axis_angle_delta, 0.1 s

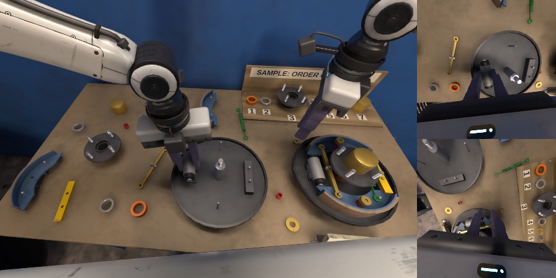R 409 -263 151, 1 4 -100, 86 -51 -1, 25. L 358 28 103, -1 -9 -100, 2 -100 9, 28. Base. Head -4 54. Camera 143 -6 506, 58 -4 -81, -7 -100 0

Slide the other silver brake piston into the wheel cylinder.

right position: 0.1 -1.2 -0.5; rotation: -0.57 0.16 0.81 4.3
left position: -0.3 -0.1 -0.8; rotation: 0.47 -0.10 -0.88 7.4; gripper: 0.0
base: 0.0 0.0 0.0
